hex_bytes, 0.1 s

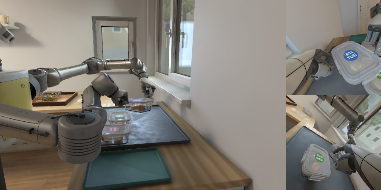R -108 281 889, 20 95 24, 27 -29 92, 0, tips 27 85 102, 33 120 130, 5 43 70, -11 40 63. L 11 270 1058, -20 95 -23, -72 2 70, 0, tips 27 -85 102, 31 -120 130, 6 -43 70, -11 -40 63. Base. Camera 402, 0 22 98, 100 0 0

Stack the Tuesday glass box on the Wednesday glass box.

8BC7FE7D281F7B1873FFF8008008007F380180680080080080080080085D7F98147B58058E3FFF80080080080380E804800800800800800800800800800
